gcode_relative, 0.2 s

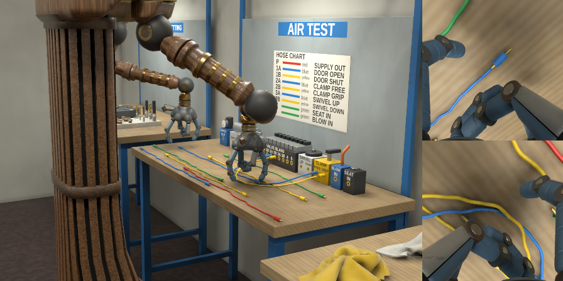R 491 -199 29, -11 -18 -98, -3 98 -17, 0, tips 0 35 114, 65 0 179, 0 -8 137, -64 0 179. L 517 498 57, 0 17 -99, -1 99 17, 0, tips 0 -35 114, 65 0 179, 0 8 138, -64 0 179. Base. Camera -643 -2087 628, 45 87 -20, 89 -46 0

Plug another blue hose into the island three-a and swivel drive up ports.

T1 G91 G1 X5.1 Y-4.4 Z13.2 A0.0 B-1.1 C0.1 S0.0
T2 G91 G1 X0.1 Y-0.3 Z0.1
